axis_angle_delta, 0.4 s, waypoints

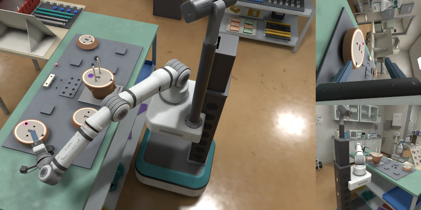R 578 502 102, 70 -68 -20, 14 -14 98, 80. Base. Camera -98 1051 1293, 14 -59 -79, -96 -26 3

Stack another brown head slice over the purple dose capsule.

position: 0.8 0.9 -0.7; rotation: -0.58 -0.63 0.51 2.9
base: 0.0 0.0 0.0
